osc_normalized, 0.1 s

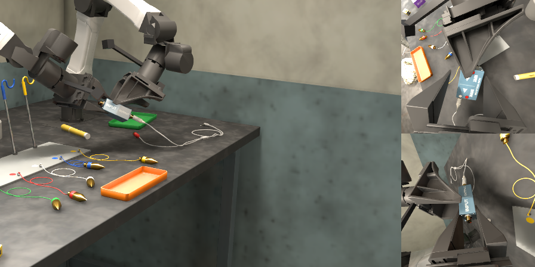R 330 78 120, 22 81 -54, -5 -54 -84, 30. L 335 97 126, -15 -64 -76, -73 59 -35, 72. Camera 1088 -1066 413, -39 89 -25, 91 41 6

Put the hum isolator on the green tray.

[0.007, -0.005, -0.001, -0.003, -0.003, -0.008, 0.47, -0.004, 0.005, -0.007, 0.010, 0.004, 0.000, 0.08]
